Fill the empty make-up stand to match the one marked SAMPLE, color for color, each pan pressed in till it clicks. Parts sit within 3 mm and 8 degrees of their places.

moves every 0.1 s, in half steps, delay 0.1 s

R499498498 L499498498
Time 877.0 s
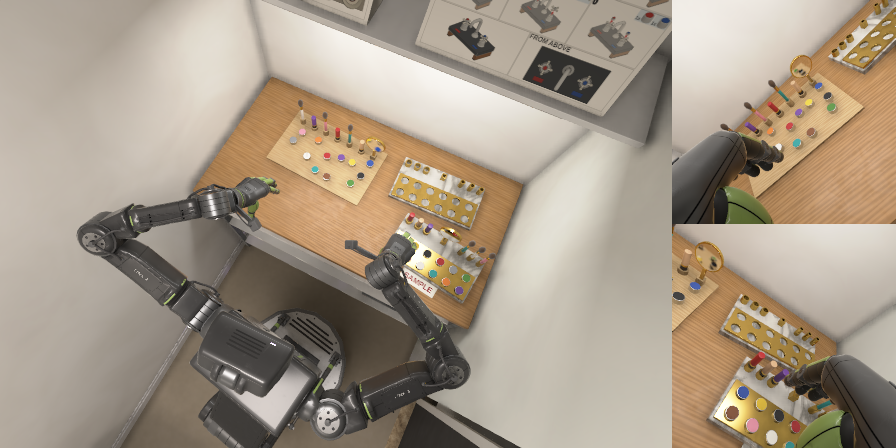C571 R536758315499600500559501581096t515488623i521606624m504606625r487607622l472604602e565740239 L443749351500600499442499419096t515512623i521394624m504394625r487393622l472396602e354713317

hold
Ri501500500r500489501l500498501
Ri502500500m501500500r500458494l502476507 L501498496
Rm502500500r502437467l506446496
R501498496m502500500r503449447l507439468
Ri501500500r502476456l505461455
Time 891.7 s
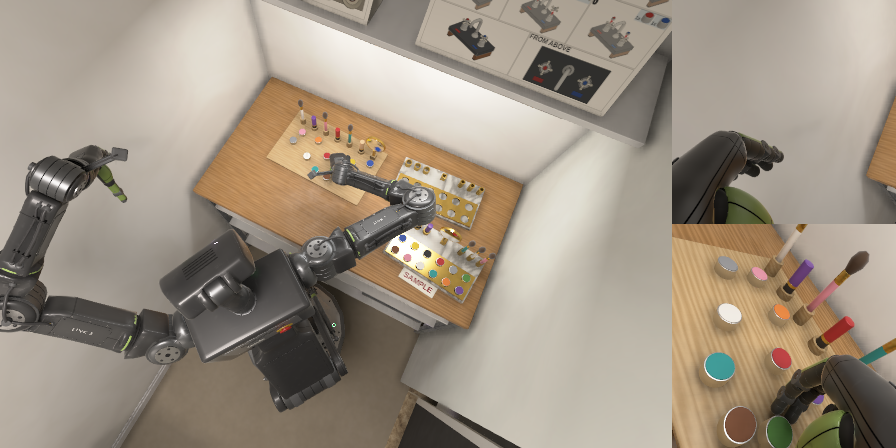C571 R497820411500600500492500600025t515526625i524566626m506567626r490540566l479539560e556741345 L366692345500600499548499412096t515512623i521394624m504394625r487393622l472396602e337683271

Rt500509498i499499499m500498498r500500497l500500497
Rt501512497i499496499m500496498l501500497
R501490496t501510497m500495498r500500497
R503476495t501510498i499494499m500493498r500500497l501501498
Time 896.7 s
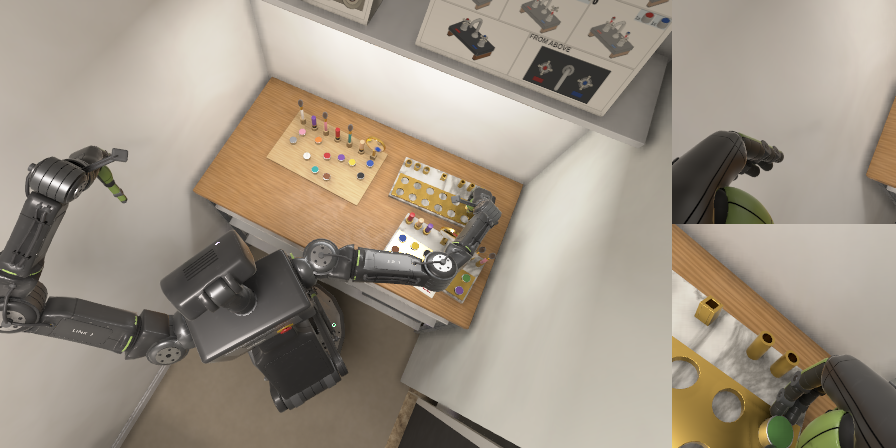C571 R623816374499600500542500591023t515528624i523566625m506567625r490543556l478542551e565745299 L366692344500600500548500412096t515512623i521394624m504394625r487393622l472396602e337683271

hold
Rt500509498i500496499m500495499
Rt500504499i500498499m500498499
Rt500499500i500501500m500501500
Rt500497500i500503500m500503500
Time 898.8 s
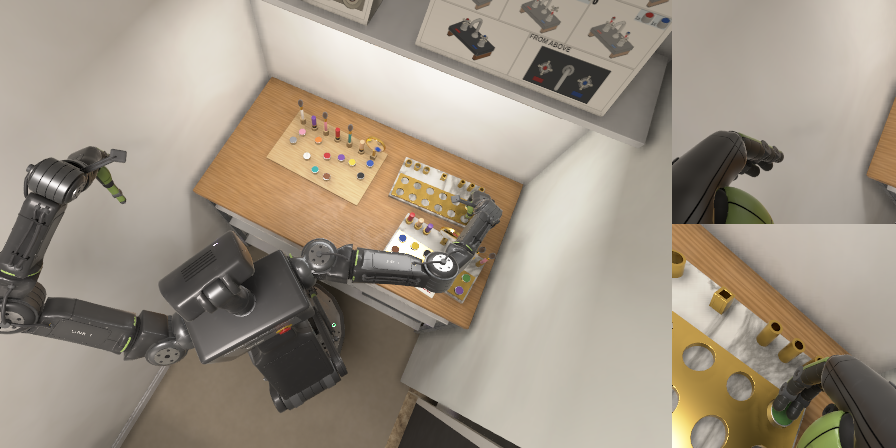C571 R620813368496600492543509590039t515519624i523573625m506574624r490540566l478540559e565741298 L366692344500600500548500412096t515512623i521394624m504394625r487393622l472396602e337683271

hold
Ri501503501m501502502
R497506497m501503502
R495492497i501504502
R469486506
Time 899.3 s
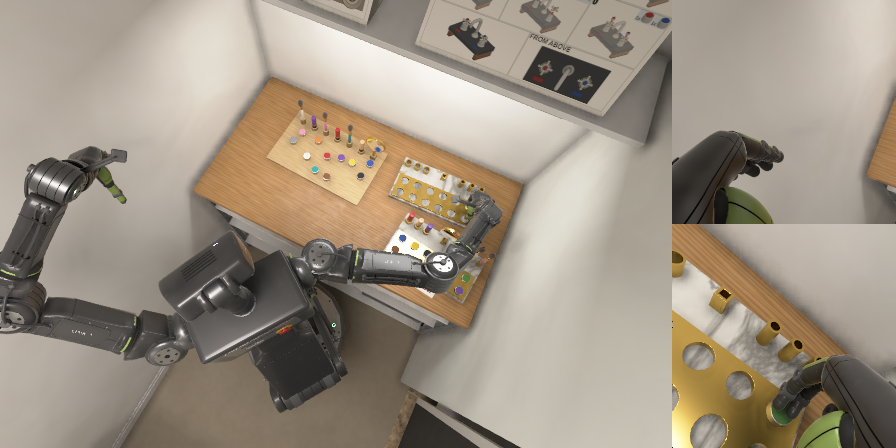C571 R620813368496600491542510590040t515519624i524575625m507575625r490540566l478540559e565741297 L366692344500600500548500412096t515512623i521394624m504394625r487393622l472396602e337683272

R429484521498496501500i500501500
R402484528500492500500i499498499m500499499
R390484531502490499500m499499499e495446497
R389486533502490499500
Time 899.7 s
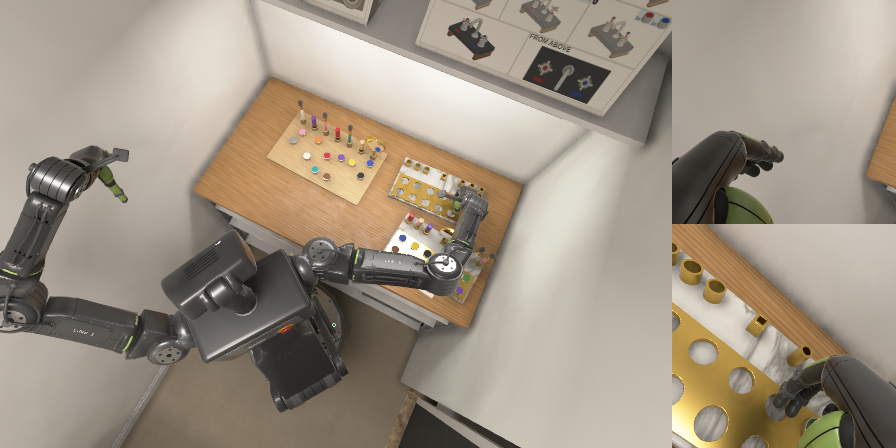C571 R605811373496599490539511592041t515519624i524575626m507575626r490540566l478540559e565733294 L366692344500600500548500412096t515512623i521394624m504394625r487393622l472396602e337683271

R392490537502492499500
R393492541502492501500
R393490541502490501500
R393488541502490501500
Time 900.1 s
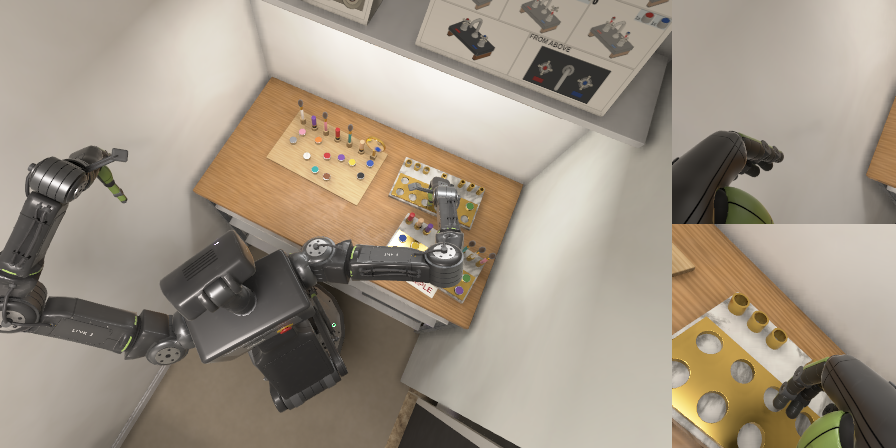C571 R582809381497600492532509594041t515519624i523575625m506575625r490540566l478540559e563721298 L366692345500600500548500412096t515512623i521394624m504394625r487393622l472396602e337683271

R392488539502490499500e498488532
R393490541502490499500e503508528
R395490542502492501500e506520531
R395492542502492501500e506526540
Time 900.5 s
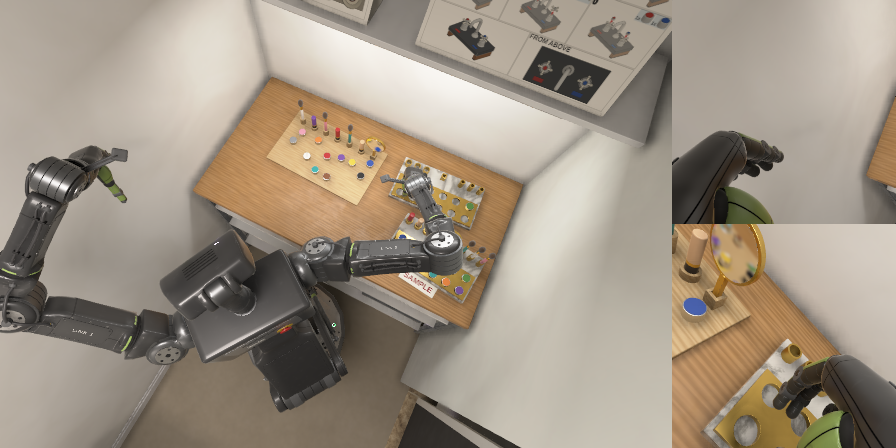C571 R559807390498600493525508597041t515519624i523575625m506575625r490540566l478540559e563717305 L366692345500600500548499412096t515512623i521394624m504394625r487393622l472396602e337683271

R396494544502490499500e505532550
R396498544502490499500
R394498547504490499500
R396500546504490499500
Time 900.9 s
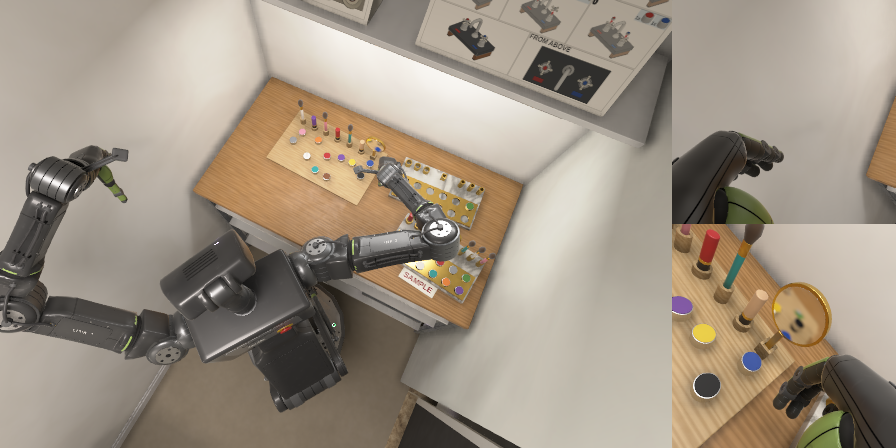C571 R537806401498600494518506598041t515519624i523575625m506575625r490540566l478540559e564724315 L366692345500600500548499412096t515512623i521394624m504394625r487393622l472396602e337683271

R396504546502490499500
R399506547502490499500
R399506547502490501500
R399504549504490501500
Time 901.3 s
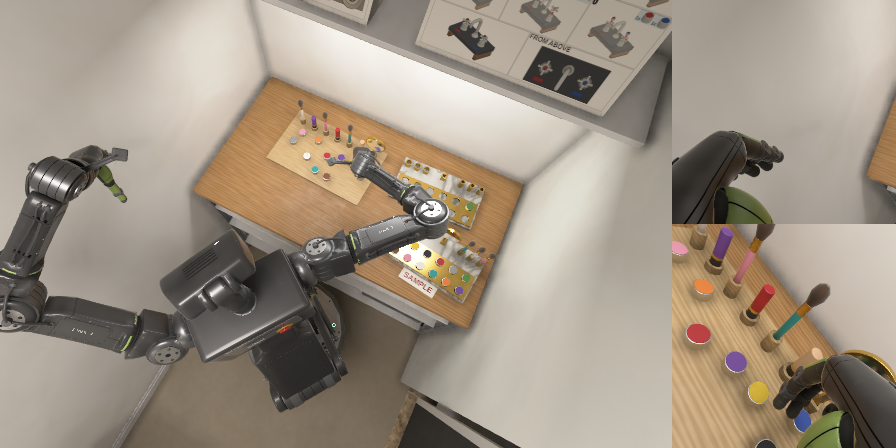C571 R515808412499600495510505599041t515519624i523575625m506575625r490540566l478540559e561732332 L366692345500600500548499412096t515512623i521394624m504394625r487393622l472396602e337683271

R399504549504490499500
R399506549504492499500
R400506551502492499500
R400504551502490499500
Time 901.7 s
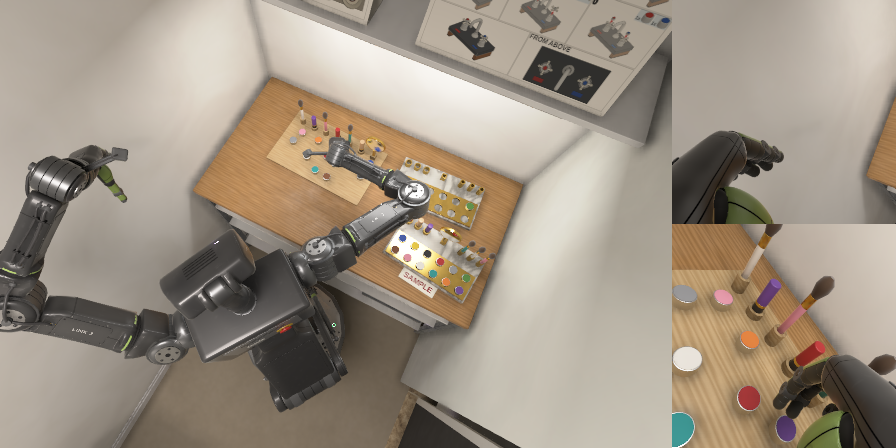C571 R493810423499600497504503600041t515519624i523575625m506575625r490540566l478540559e553743350 L366692345500600499548499412096t515512623i521394624m504394625r487393622l472396602e337683271

R402504551504490499500e433534569
R402504553504490501500e425528567
R403504555504490501500
R406508552504492499500
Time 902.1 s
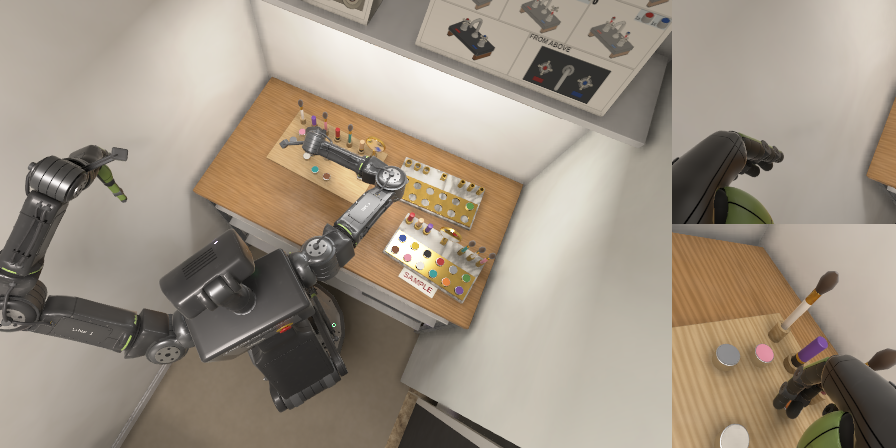C571 R472812436499600499496501600041t515519624i523575625m506575625r490540566l478540559e538751366 L366693345500600499548499412096t515512623i521394624m504394625r487393622l472396602e337683271

R412508550502494499500
R432508541
R455508526
R478504512
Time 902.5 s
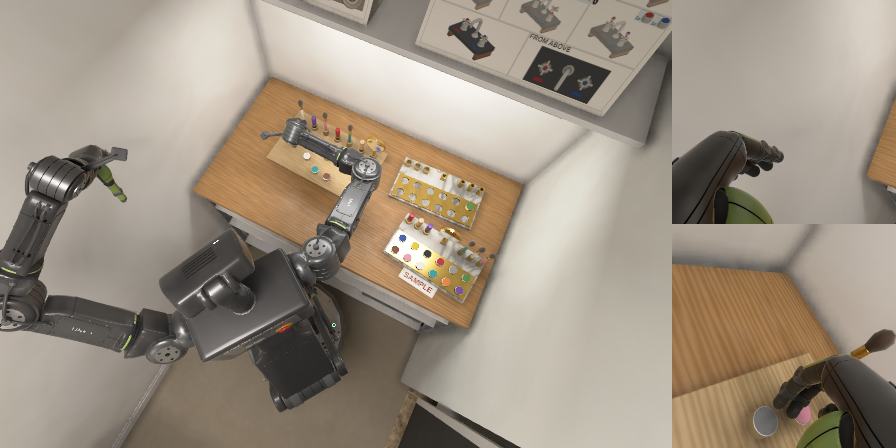C571 R457814446500600499492501600041t515519624i523575625m506575625r490540566l478540559e521756377 L366692345500600499548499412096t515512623i521394624m504394625r487393622l472396602e337683271

hold
hold
hold
hold
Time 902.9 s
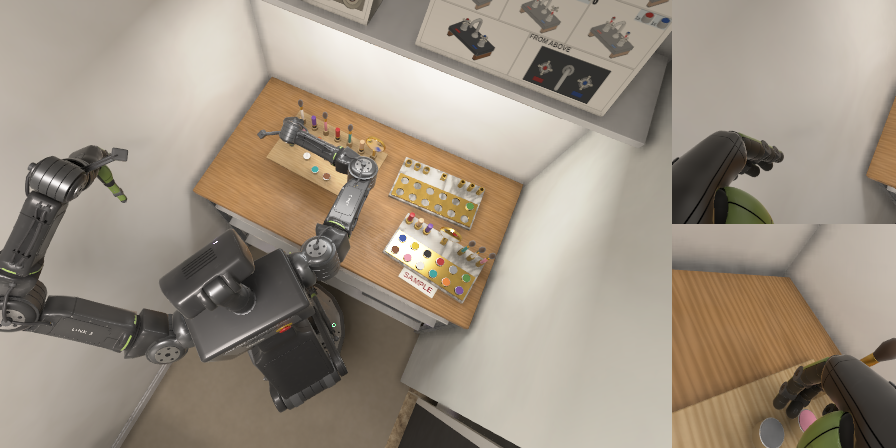C571 R454815447500600500493500600041t515519624i523575625m506575625r490540566l478540559e518757378 L366692345500600500548499412096t515512623i521394624m504394625r487393622l472396602e337683271

hold
hold
R501498496
hold
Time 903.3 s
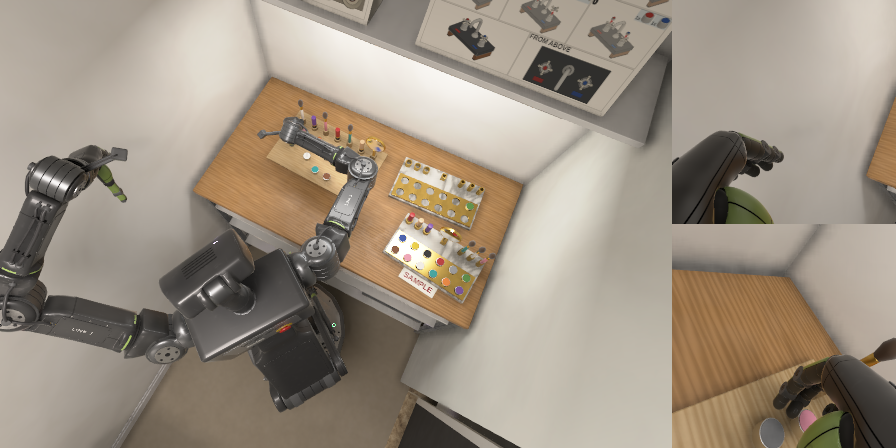C571 R454815447500600500493500600041t515519624i523575625m506575625r490540566l478540559e518757378 L366692345500600499548499412096t515512623i521394624m504394625r487393622l472396602e337683271

hold
hold
R501508502502500499500
R502518506
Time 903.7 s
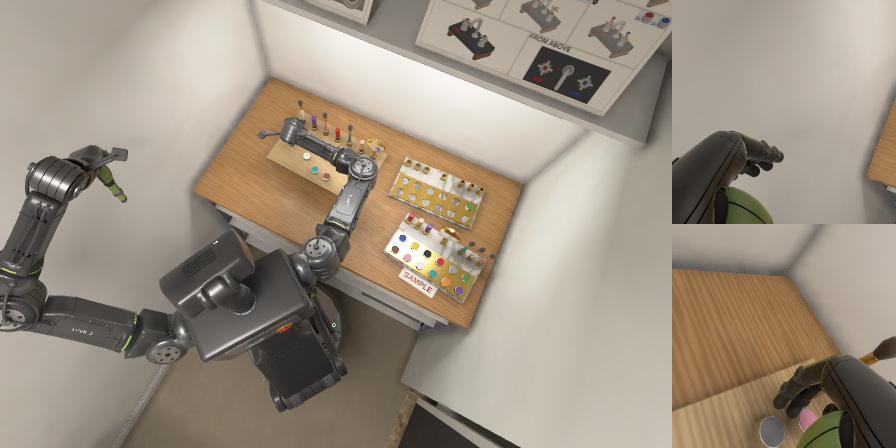C571 R454815447500600500493500600041t515519624i523575625m506575625r490540566l478540559e518757378 L366692345500600499548499412096t515512623i521394624m504394625r487393622l472396602e337683271

R501520504
R498516501
R499508498
hold
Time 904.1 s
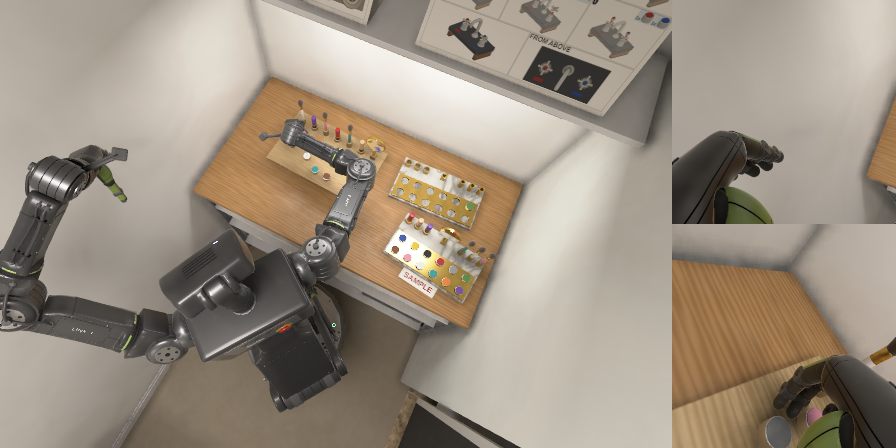C571 R454819448500600500492500600041t515519624i523575625m506575625r490540566l478540559e517759378 L366692345500600499548499412096t515512623i521394624m504394625r487393622l472396602e337683271

hold
hold
Rt500511500i500488500m500488500
hold
Rt500505500i500494500m500495500
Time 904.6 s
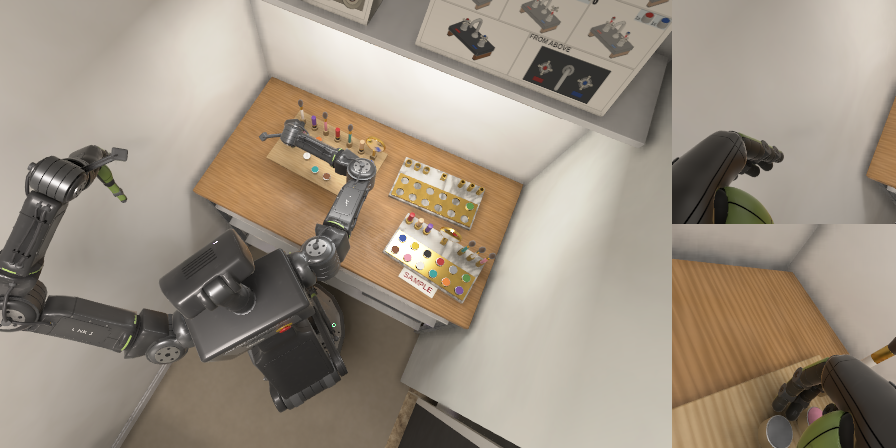C571 R454819448500600500493500600030t515524624i524569626m506569626r490540566l478540559e517759378 L366692345500600499548499412096t515512623i521394624m504394625r487393622l472396602e337683271

Rt501504499i500499499m500499499r500500499
Rt501509498i499498499m500497498r500500497l501500498
Rt501511497i499496499m500495498
R501490498r500500497l501501497
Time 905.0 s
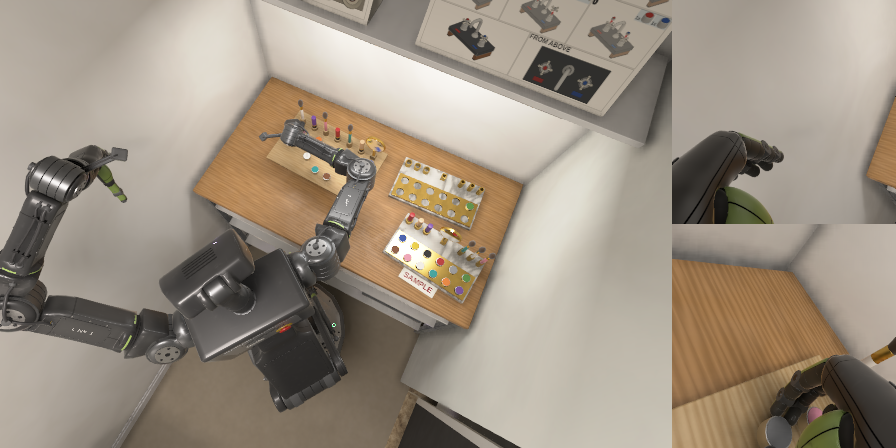C571 R454819448500600500493500600024t515528624i523566625m506567625r490540564l479540558e517759378 L366692345500600499548499412096t515512623i521394624m504394625r487393622l472396602e337683271

R503476495t500510497i500494498m500494498r500500497
R517462487l500500498
R542452472500502500500r500500497l500500498
R565456458500504500500i499495499l500500498e565468472
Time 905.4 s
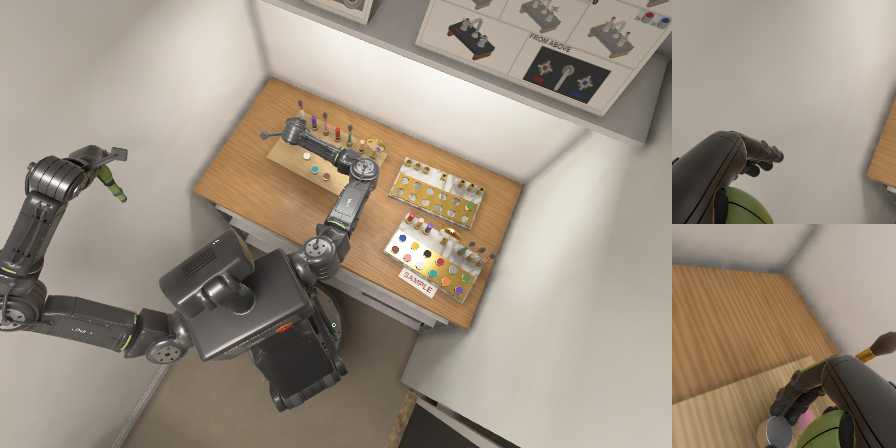C571 R457814447500600501493499600023t515528624i524565625m506567625r490540561l479540555e520757377 L366693345500600499548499412096t515512623i521394624m504394625r487393622l472396602e337683271

R584470449500506500500
R591484445500508500500r500501497l500501498
R593492444500508500500
R593496446500508500500
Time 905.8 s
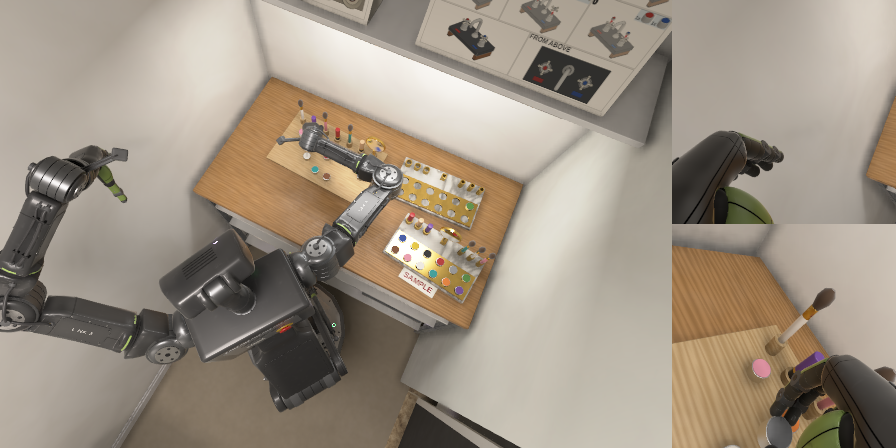C571 R475809436500600501498499600023t515528624i524566625m506567625r490541558l478541553e536751368 L366692345500600499548499412096t515512623i521394624m504394625r487393622l472396602e337683271

R594496448498508499500t501510498r500501498l500501498
R594496448498508499500
R594496448500508500500
R596496450500508500500r499502499
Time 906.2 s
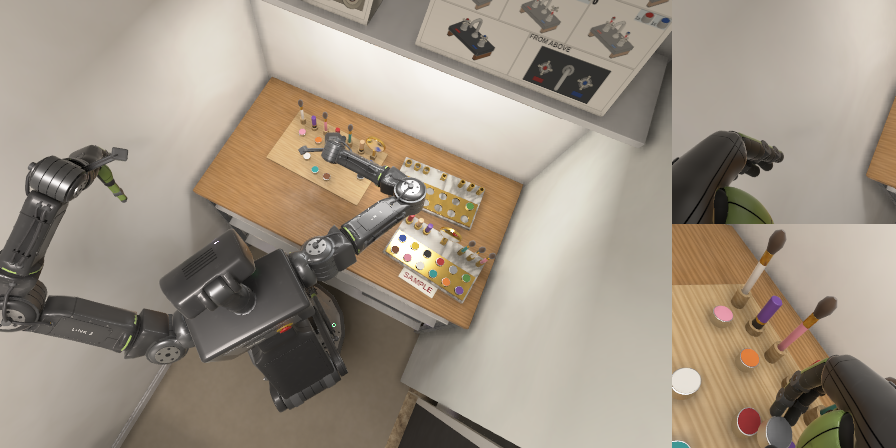C571 R495808425500600501504499600023t515528624i524566625m506566625r490542556l478542551e551744354 L366692345500600499548499412096t515512623i521394624m504394625r487393622l472396602e337683271

R597496452498508501500
R595496452498508501500
R597496452500508500500e530462420
R597496454499508498500
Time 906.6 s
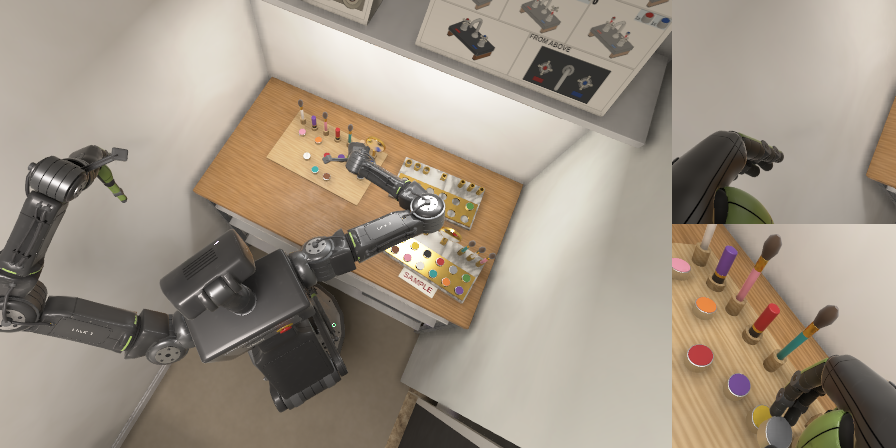C571 R516808414500600500510500600023t515528624i524566625m506566625r489543555l478542550e560734337 L366692345500600499548499412096t515512623i521394624m504394625r487393622l472396602e337683271

R598496456500508500500
R598498456498508501500
R598494457500508500500
R599496459500508500500
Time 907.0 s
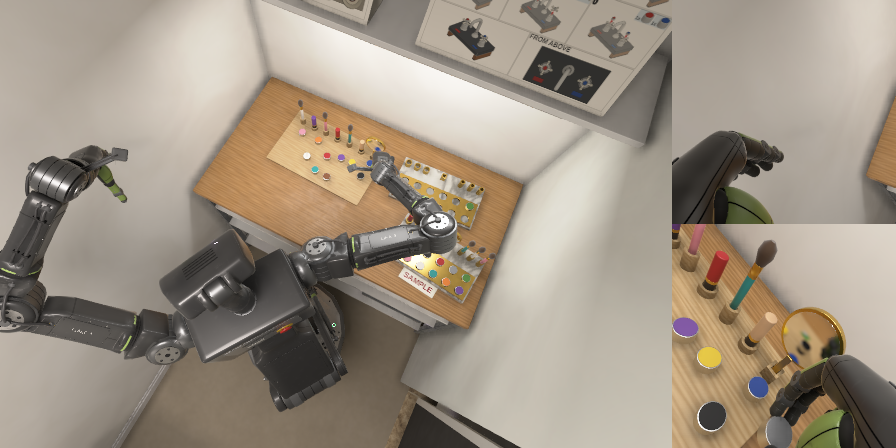C571 R538807405500600500516500599023t515528624i524566625m506566625r489543555l478542550e564726320 L366692345500600499548499412096t515512623i521394624m504394625r487393622l472396602e337682271

R599496459500508500500
R599496461499508498500
R599496461499508498500
R597498462500508500500
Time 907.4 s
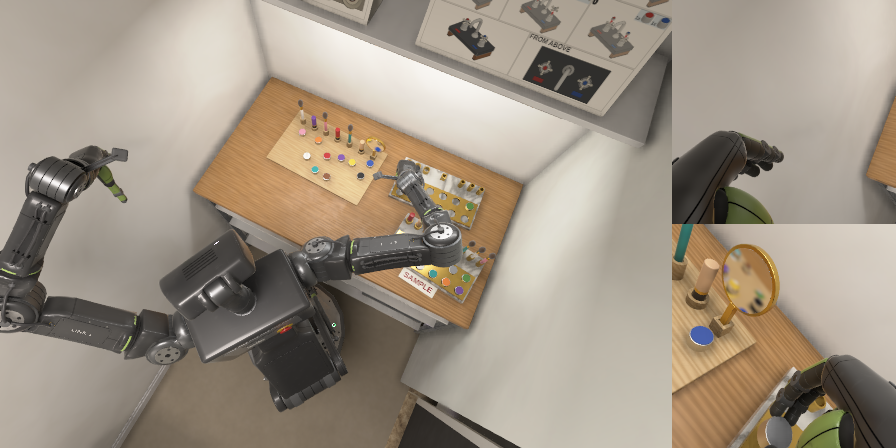C571 R560807396500600500522500598023t515528624i524566625m506566625r489543555l478542550e563718310 L366692345500600500548499412096t515512623i521394624m504394625r487393622l472396602e337682271

R598498464500508500500e488470495
R601494467500508500500e499502480
R603492467500508500500
R601494467500508500500
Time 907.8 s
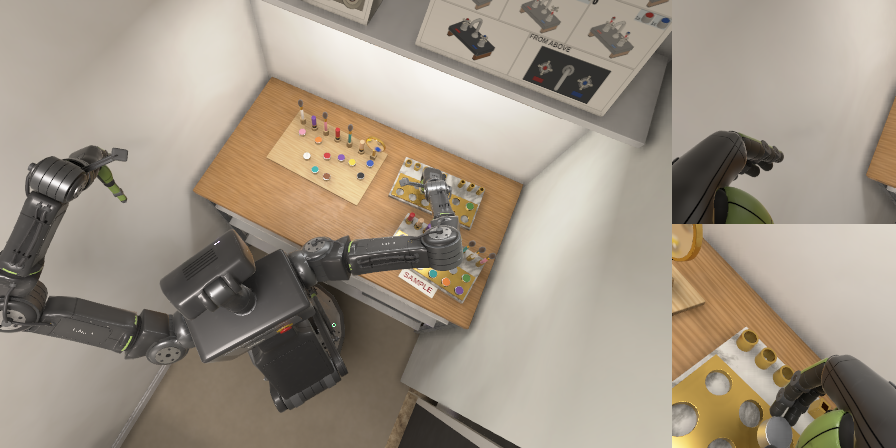C571 R582806389501600501528499596023t515528624i524566625m506566625r489543555l478542550e561713306 L366693345500600499548499412096t515512623i521394624m504394625r487393622l472396602e337683271

R599500468500508500500
R596508471500506500500
R588518475
R565524481
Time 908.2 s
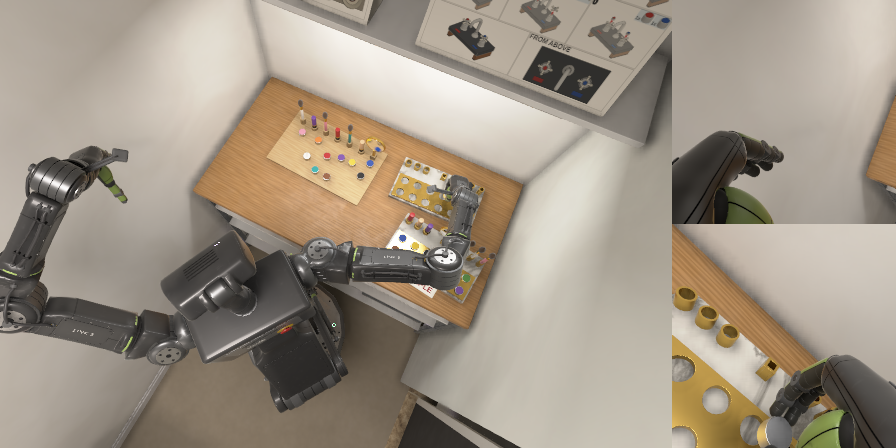C571 R603808381500600501533499594023t515528624i524566625m506566625r489543555l478542550e564727297 L366692344500600500548500412096t515512623i521394624m504394625r487393622l472396602e337683271

R537526490
R514518496
R502506499
hold
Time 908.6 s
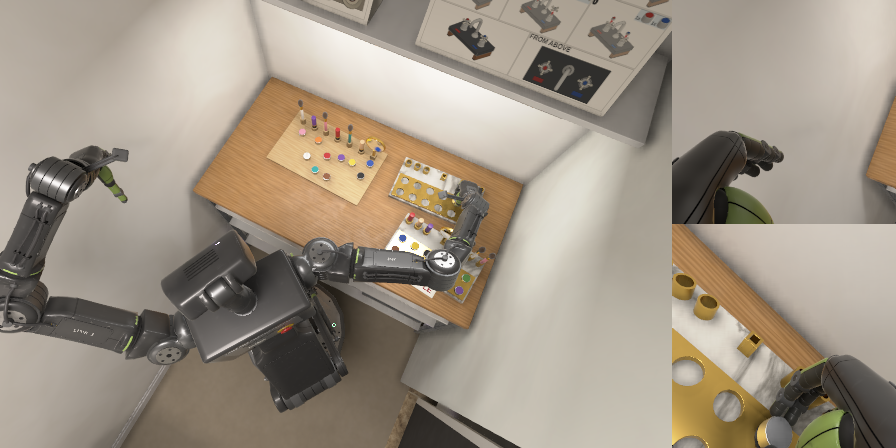C571 R611813379500600500533500594023t515528624i524566625m506566625r489543555l478542550e565737298 L366692345500600500548500412096t515512623i521394624m504394625r487393622l472396602e337683271

hold
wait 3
R496498501
hold
hold
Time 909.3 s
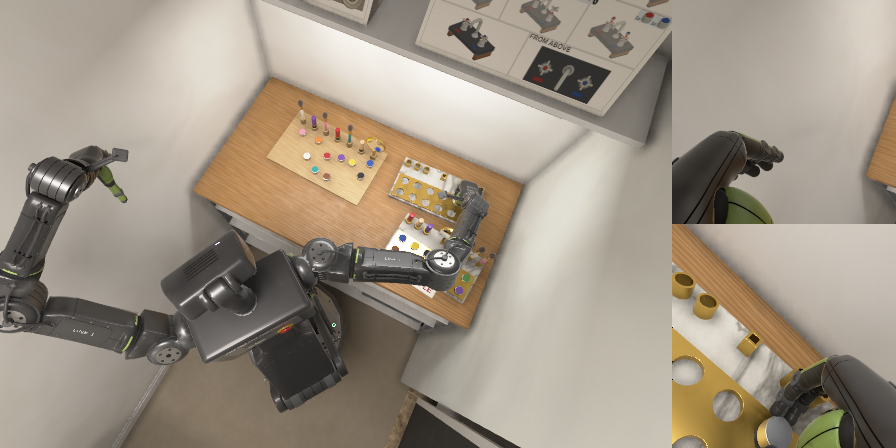C571 R611813380500600500533500594023t515528624i524566625m506566625r489543555l478542550e565737298 L366692345500600500548500412096t515512623i521394624m504394625r487393622l472396602e337683271

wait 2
R501500498
R501504498
R499506498
R498506501
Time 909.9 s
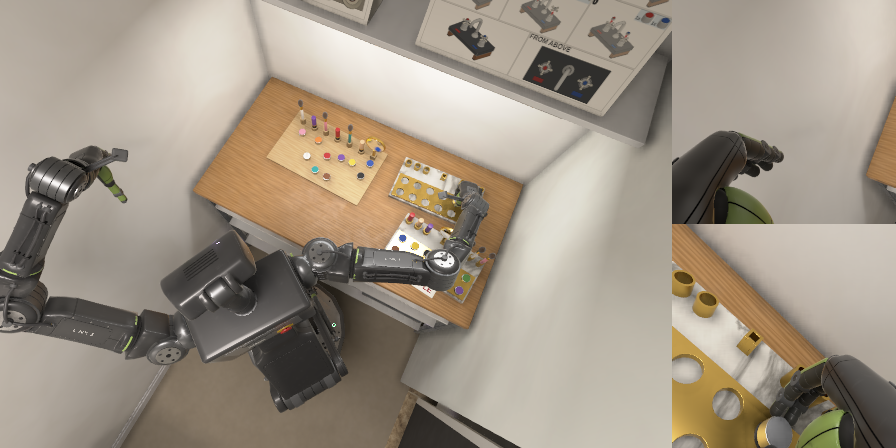C571 R611814379500600500533500594023t515528624i524566625m506566625r489543555l478542550e565738298 L366692344500600500548500412096t515512623i521394624m504394625r487393622l472396602e337683271

R498506501
R496504501
hold
R498498499
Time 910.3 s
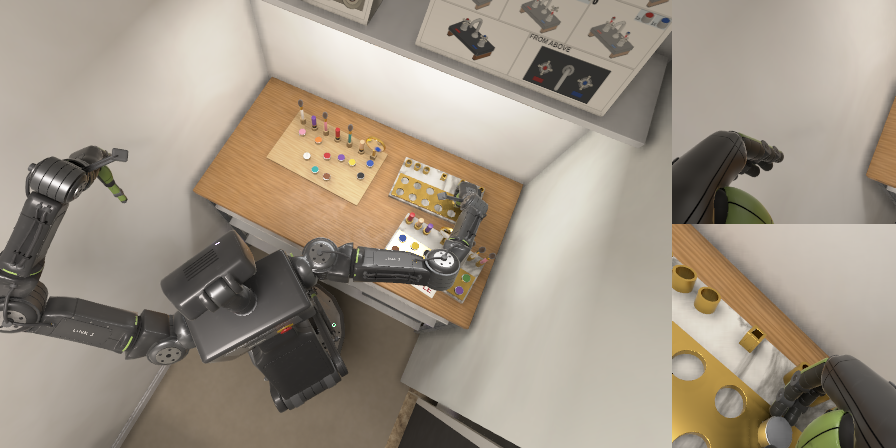C571 R611816379500600500533500594023t515528624i524566625m506566625r489543555l478542550e565739299 L366692344500600500548500412096t515512623i521394624m504394625r487393622l472396602e337683271

hold
hold
Rt500505499i500498499m500497499
Rt500501500i500499500m500499500
Rt500498500i500502500m500502500
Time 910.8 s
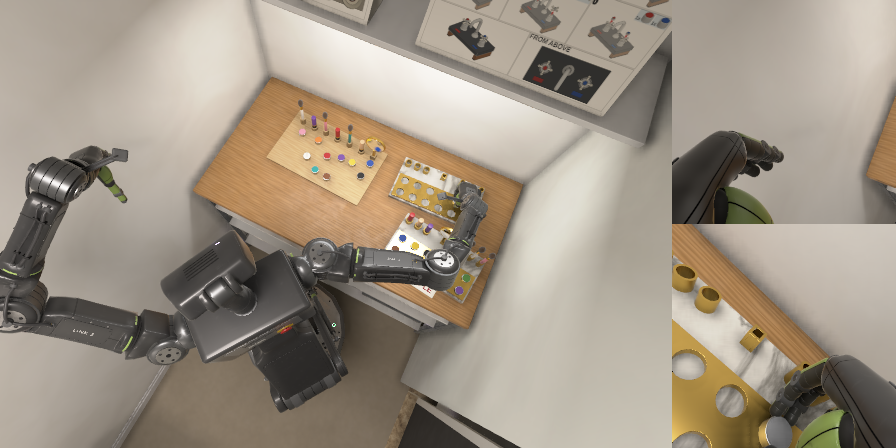C571 R611816379500600500533500594024t515527624i524566625m506567625r489543555l478542550e565739299 L366692344500600500548500412096t515512623i521394624m504394625r487393622l472396602e337683271

Rt500496500i500504500m500504500
Rt500493500i500508500m500508500r500499502l500499501
Rt500493500r501496504l501497503
Rm500504500r500499505l500498504
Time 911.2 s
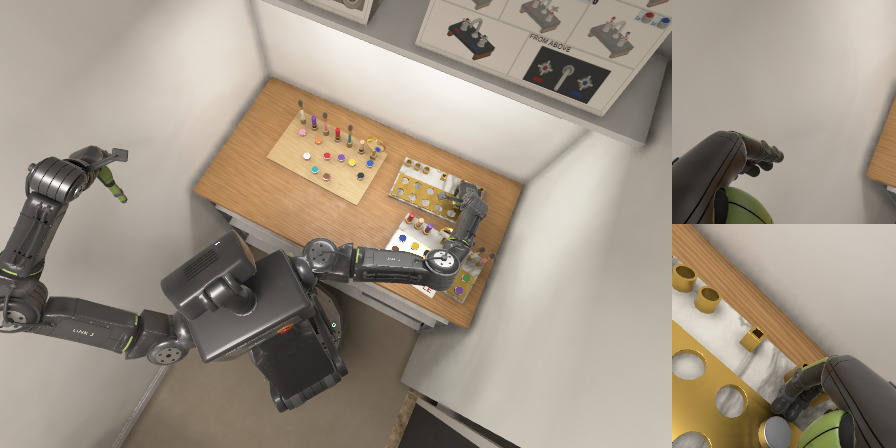C571 R611816379500600500533500594035t515522624i524572625m506573625r490542556l478542551e565739299 L366692344500600500548500412096t515512623i521394624m504394625r487393622l472396602e337683271

R498498501t500498500r500499503l501498506
R498490499r500500506
R495476497498500501500l501500504
R492472484492500502500r500500504
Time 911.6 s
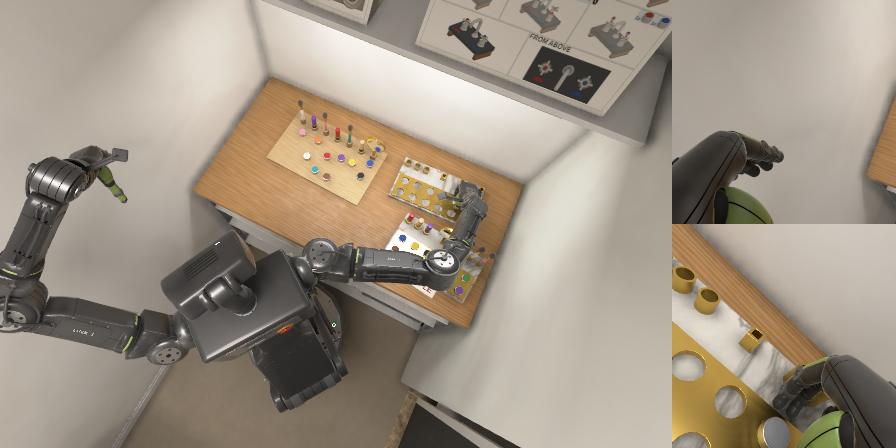C571 R611815379500600500533500594041t515519624i524574625m506575625r490540563l478539557e565739298 L366692345500600500548500412096t515512623i521394624m504394625r487393622l472396602e337683271

R486480469483500505500r500500502l500500502
R485494467483500507500
R491508480489500505500
R496516491
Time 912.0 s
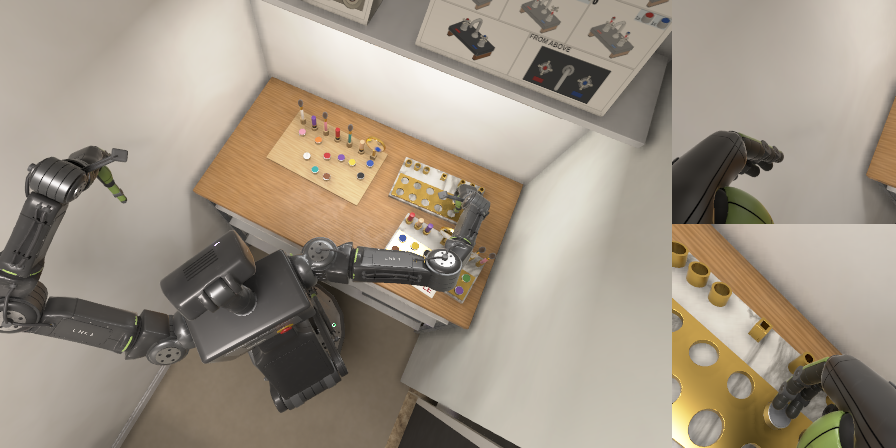C571 R609812373497599491533510594041t515519624i524574625m506575625r490540566l478539560e565733297 L366692344500600500548500412096t515512623i521394624m504394625r487393622l472396602e337683271

R498518499
R497518497
R497518497i500502501
hold
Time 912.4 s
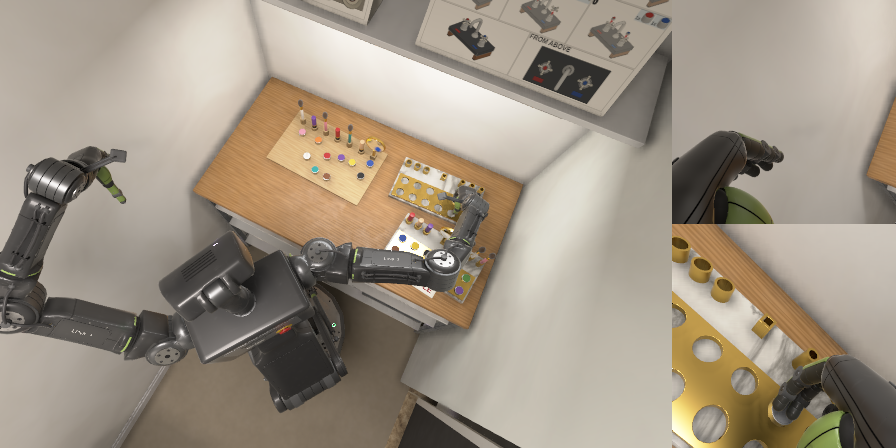C571 R609813373497600491533509594040t515519624i524573625m506574624r490540566l478539560e565734298 L366692344500600500548500412096t515512623i521394624m504394625r487393622l472396602e337683271

Ri500502501
Ri500503501m501502501
R497508497m501503502
R497494497i500504501
R476484502i500503501
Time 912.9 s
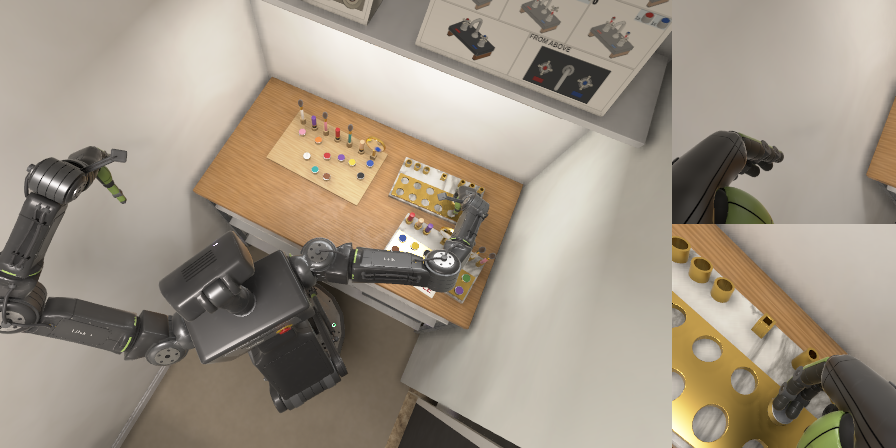C571 R609813373497600491533510594041t515519624i524574625m506575625r490540566l478539560e565734297 L366692344500600500548500412096t515512623i521394624m504394625r487393622l472396602e337683272

R440480514498498501500i500501500
R409480522501496498500i500499500m500499499
R393482526501496498500i500498500e488428518
R390484531502496499500
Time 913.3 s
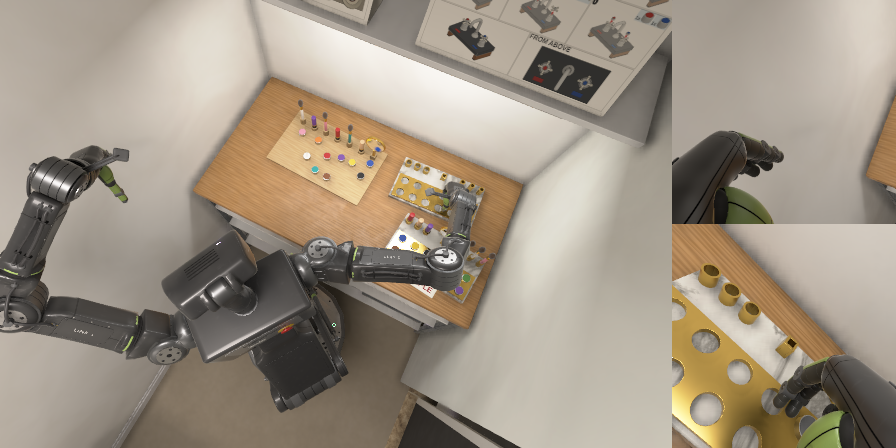C571 R595810376497600491531510594042t515519624i524576626m507576626r490540566l478539560e564726296 L366692344500600500548500412096t515512623i521394624m504394625r487393622l472396602e337683271

R393488534502494499500
R394490536504494501500
R392490537504494501500e482452548
R390490537502496501500e494488531
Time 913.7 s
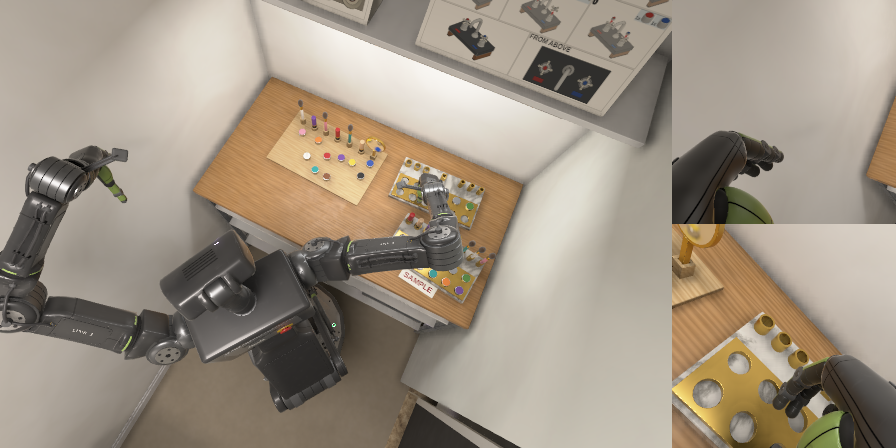C571 R572808384498600492527508596041t515519624i524575626m507575625r490540566l478539560e560710306 L366692345500600499548499412096t515512623i521394624m504394625r487393622l472396602e337683271

R392490539502496501500e508522514
R397492540504496499500
R399496541506494498500
R398502545504494499500
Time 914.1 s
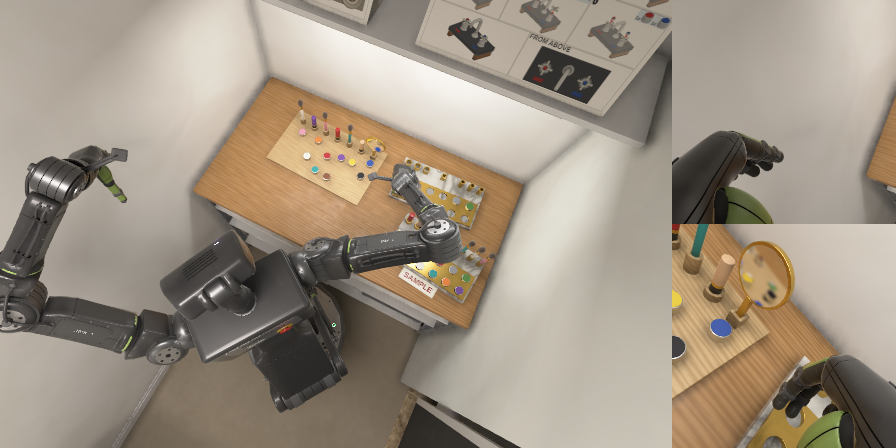C571 R550806393499600494523506597041t515519624i524575626m507575625r490540566l478539560e561712311 L366692345500600500548499412096t515512623i521394624m504394625r487393622l472396602e337683271

R399504547504494499500
R399506547504494499500
R399508549
R400508551502494501500
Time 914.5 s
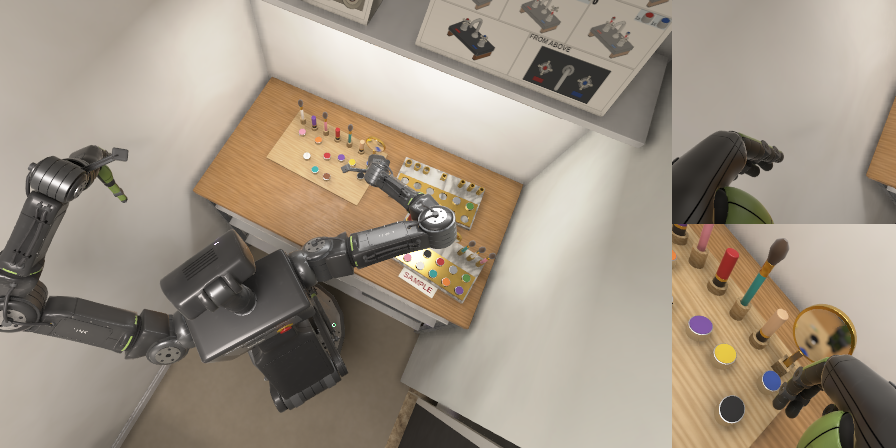C571 R528808404500600497519503598041t515519624i524575626m507575625r490540566l478539560e562722323 L366692345500600500548499412096t515512623i521394624m504394625r487393622l472396602e337683271

R402508551504494501500
R404510552504494499500
R403510555504494499500
R407510556504494499500
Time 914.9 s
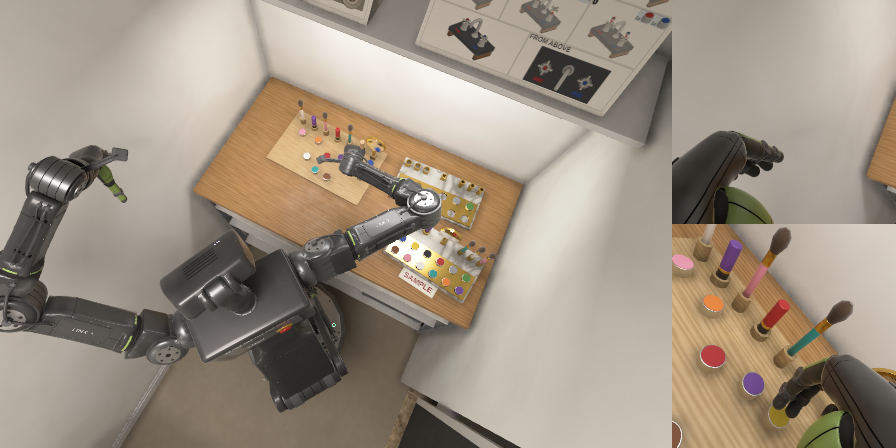C571 R507811416500600499515501599041t515519624i524575626m507575625r490540566l478539560e558735341 L366692345500600500548499412096t515512623i521394624m504394625r487393622l472396602e337683271

R412510552504496499500
R429510544
R452508529
R474506513
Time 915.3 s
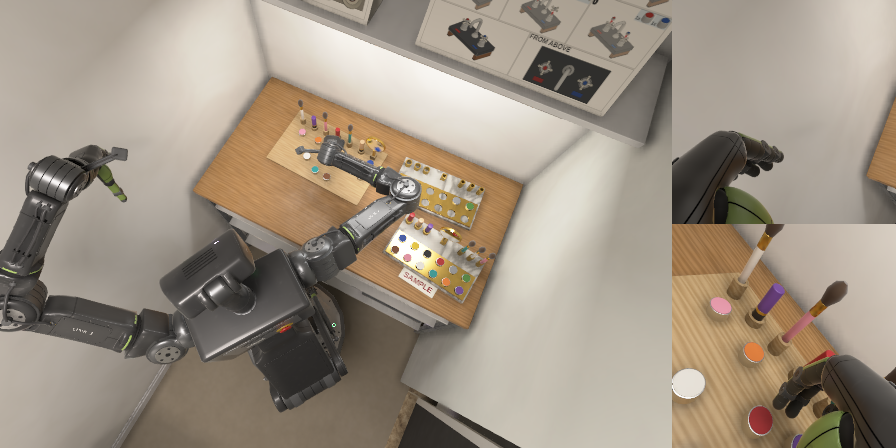C571 R490814428500600500512500599041t515519624i524575626m507575625r490540566l478539560e548748356 L366693345500600499548499412096t515512623i521394624m504394625r487393622l472396602e337683271

R490502503
Re499496502
hold
hold
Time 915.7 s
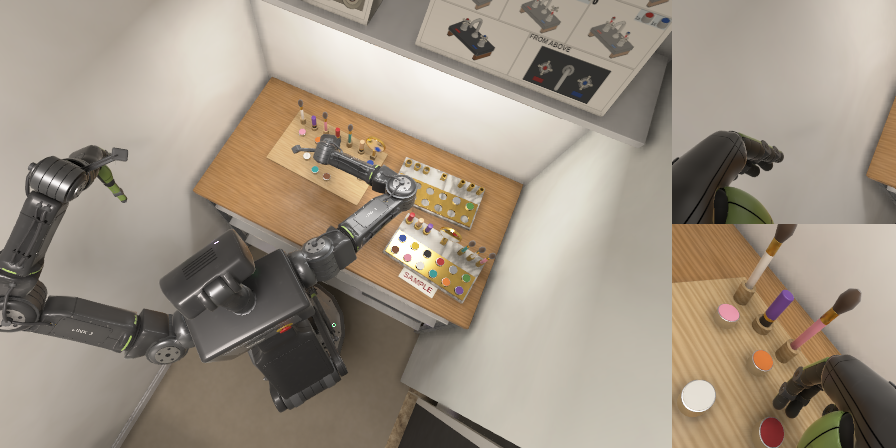C571 R488815429500600500512500599041t515519624i524575626m507575625r490540566l478539560e546750359 L366692345500600499548499412096t515512623i521394624m504394625r487393622l472396602e337683271

hold
hold
hold
R501496496
hold
